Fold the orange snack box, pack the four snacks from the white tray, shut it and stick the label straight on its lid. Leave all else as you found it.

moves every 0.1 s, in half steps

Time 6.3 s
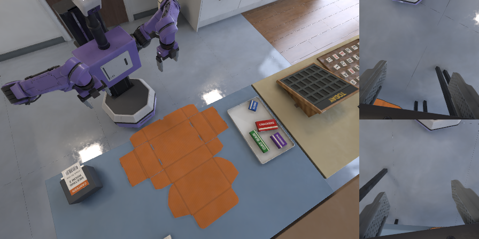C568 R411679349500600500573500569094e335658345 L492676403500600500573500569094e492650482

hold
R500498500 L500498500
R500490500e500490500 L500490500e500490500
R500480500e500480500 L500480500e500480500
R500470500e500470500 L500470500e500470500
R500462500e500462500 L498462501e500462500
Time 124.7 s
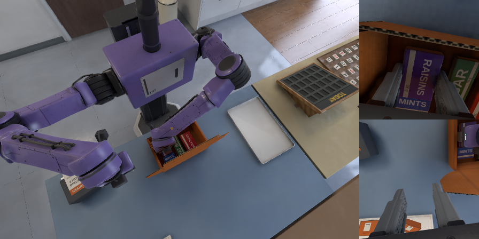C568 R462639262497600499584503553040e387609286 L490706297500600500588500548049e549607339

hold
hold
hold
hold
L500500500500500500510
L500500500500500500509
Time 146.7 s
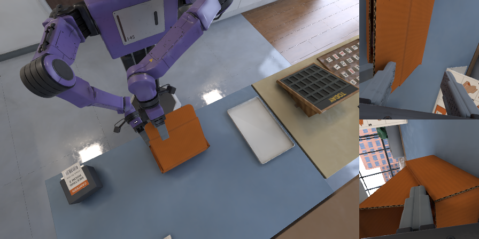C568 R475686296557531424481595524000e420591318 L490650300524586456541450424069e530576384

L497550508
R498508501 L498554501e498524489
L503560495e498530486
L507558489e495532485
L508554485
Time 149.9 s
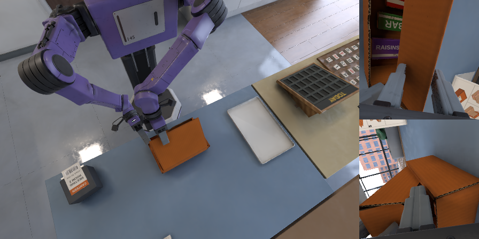C568 R473685297557532424480595525000e421588319 L491670298526585453541447426040e527585379

hold
R502500496e511498504 L500502500
R499500498e518494506
R469492519e523482512
R430484541e523476515 L498504501496500498500
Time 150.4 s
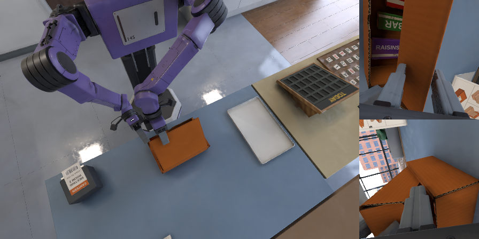C568 R470684299557532424480595526000e424587320 L491670298526584453541447426040e527585379

R396480526e528470518 L496522511480500489500e480498498
R388484498e531474518 L493540519463500479500e471508493
R420490484e523486512 L491554523454502474500e467532486
R461496488e510496505 L490556519456502477500e479556481
R493500495 L492538515486502493500e511550488
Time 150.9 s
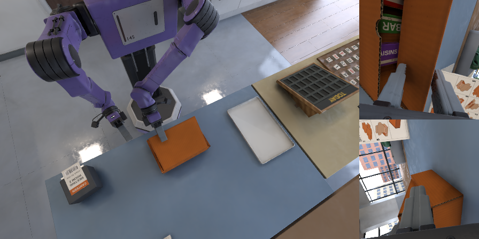C568 R452681300557532425480595525000e429582323 L489679302537563432530423444040e522590377

L493520514520500511503e541530499
L495504512545500525500e551514504
L493502511550500528500e548514507
L492500512553500528500e542522506
L492500512553500528509
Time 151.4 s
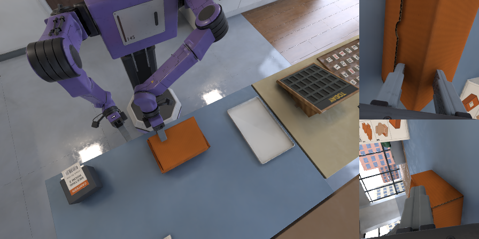C568 R452681300557532424480595525000e429582323 L487680305523588459542453423053e531595378

L493500514553500528500
L493498511552500530506
L493502511552500530500
L495506510546500526500
L495520510533500517500
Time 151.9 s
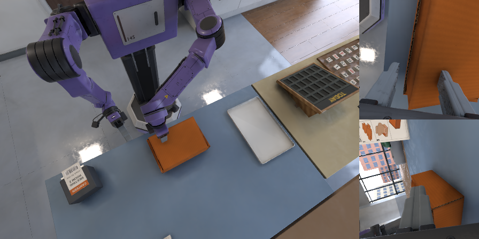C568 R452681300557532424480595525000e429582323 L486680307502600496548496412059e532603377

L495532507e489538496
L497540505
L498540504
L500534503
L498528501
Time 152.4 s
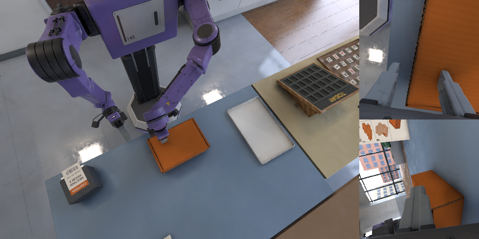C568 R452681300557532424480595525000e429582323 L486688308500600500548500412059e530610376

L500518500
hold
hold
hold
L514462504
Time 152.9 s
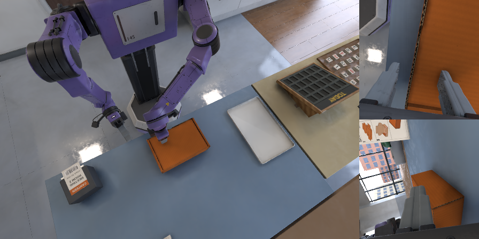C568 R452681300557532424480595525000e429582323 L486689308500600500548499412059e529611376

R499500498500500500515 L531424508
L563406515500498500500e569442522
R501498502500500500520 L589420524500494500497e585454532
L608438528501490502500
L617446529501490502485
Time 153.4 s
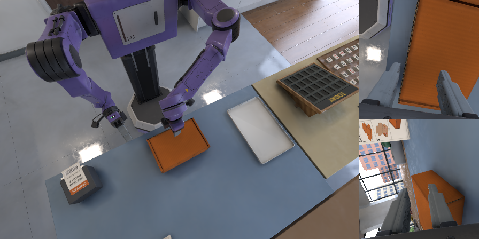C568 R452681300557532424481595525030e429582323 L503672313500600499551500414044e545600382

L617452529502490499500
L617452529502490499485e574468555
R498500501 L617452532502488499500e569478556
L618452530502488499486e565480560
L618452530502488499500e556478560
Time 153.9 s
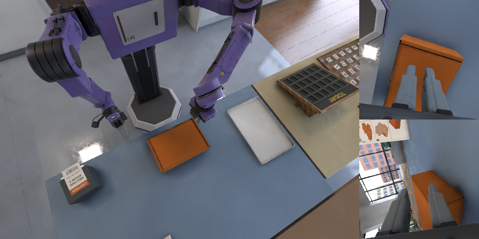C568 R452681300557532424480595526030e429582323 L530661320500600499558499419014e562593395

L611454528503490500500e548482556
L575468520
L535484510
hold
L502498499499498498486
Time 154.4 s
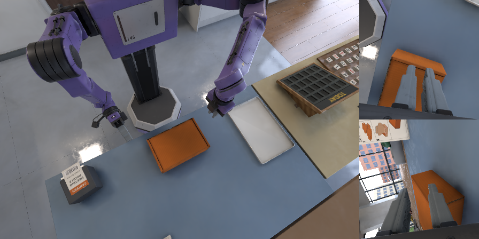C568 R452681300557532424480595526030e429582323 L542656323500600500561500421014e569591402

hold
L501500502500500500500
hold
hold
hold
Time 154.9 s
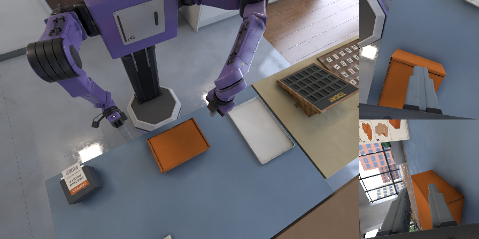C568 R452681300557532424480595526030e429582323 L542656323500600500561500421000e569591402

hold
hold
L500498503
R500498503
L500498503
hold
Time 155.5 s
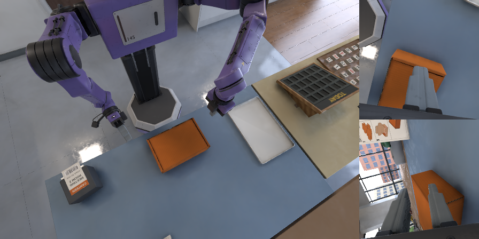C568 R452681300557532424480595526030e429582323 L542656324500600500561500421000e569590403

hold
hold
R499500498
R493500495498502504500
R484504487498506510500
R468506478497510518500e494492502
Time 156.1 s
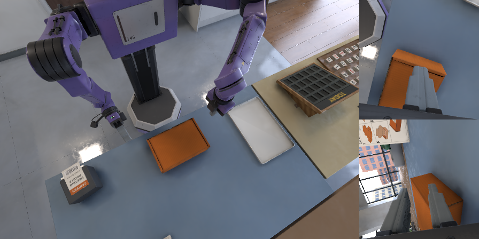C568 R450682299554534423477594525030e429582324 L542656324500600500561500421000e569590403

R450510466497516527500e489488502
R432512458496522535500e484484503
R414514455497528542500e488480505
R397514454500532550500e485476507
R381512457506534553500e481472508 L500498500
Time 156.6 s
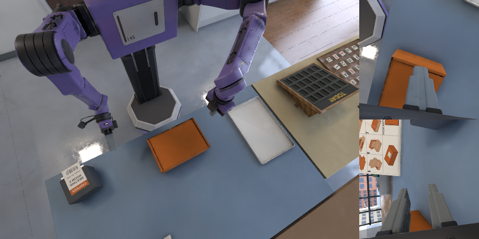C568 R432685288525545414454584530030e426578324 L542656324500600500561500421000e569590403

R368512466513536558500e479468510
R358510479521540558500e478464514
R354508496528540557500e476462515
R357508515539540551500e473462518
R368508534546538542500e472462519
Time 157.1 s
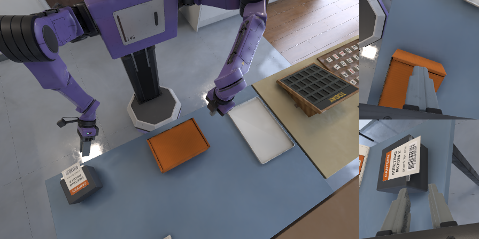C568 R399687286477562425437549560030e420570327 L542656324500600500561500421000e569590403

R385512551553536531500e473462521
R409514562557532517500e470462523
R438514566559526502500e468462525
R471514567558518485500e468462527
R501510560552512471500e468464527
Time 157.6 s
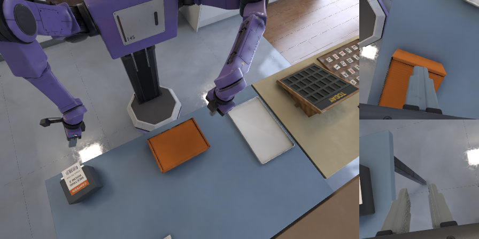C568 R383690300462585465449512585030e412561332 L542656324500600500561500421000e569590403

R529506546541504459500e467468529
R552496524530498448500e468470530
R569484501515492440500e469472529
R578470478499488438500e469474529
R578456462488486439500e468478527
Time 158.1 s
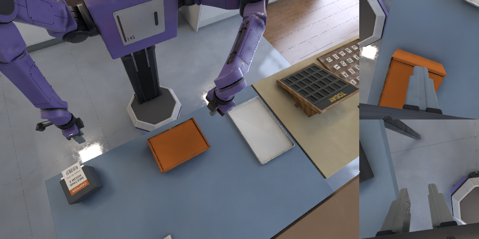C568 R396687302502598479451519585030e404554339 L542656324500600500561500421000e569590403

R572444446475484443500e468480527
R562430434464486449500e467482526
R550422426457488456500e468484525
R536416425453490461500e470488523
R524416430451494468500e473490521
